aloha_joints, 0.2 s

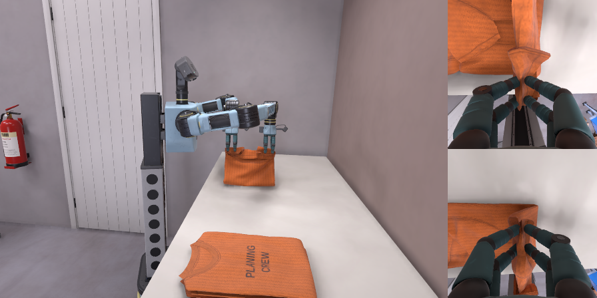R joints 104 35 -96 93 -80 96 -16, 488 -146 181, -2 -9 -100, -27 -96 9, 2, tips 18 -8 130, 19 10 131, -19 10 131, -19 -9 131. L joints 102 5 -87 107 -78 86 -4, 302 -91 180, -2 -8 -100, -27 -96 9, 2, tips 19 11 128, 19 -7 127, -19 -9 128, -19 10 128. Torso joints 646. Base. Camera -2 -1505 544, 18 95 -24, 98 -18 1
[1.777, 0.085, -1.517, 1.862, -1.358, 1.493, -0.066, 0.01, 0.019, 0.011, 0.128, 0.019, -0.007, 0.127, -0.019, -0.009, 0.128, -0.019, 0.010, 0.128, 1.815, 0.608, -1.677, 1.632, -1.403, 1.675, -0.282, 0.02, 0.018, -0.008, 0.130, 0.019, 0.010, 0.131, -0.019, 0.010, 0.131, -0.019, -0.009, 0.131, 0.646, 0.000, 0.000, 0.000]

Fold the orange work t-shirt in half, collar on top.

[1.778, 0.079, -1.517, 1.860, -1.358, 1.493, -0.063, 0.00, 0.019, -0.012, 0.115, 0.019, 0.024, 0.104, -0.019, 0.025, 0.104, -0.019, -0.025, 0.104, 1.816, 0.615, -1.676, 1.639, -1.403, 1.675, -0.282, 0.00, 0.018, 0.020, 0.112, 0.019, -0.030, 0.099, -0.019, -0.030, 0.100, -0.019, 0.032, 0.098, 0.646, 0.015, 0.049, 0.040]
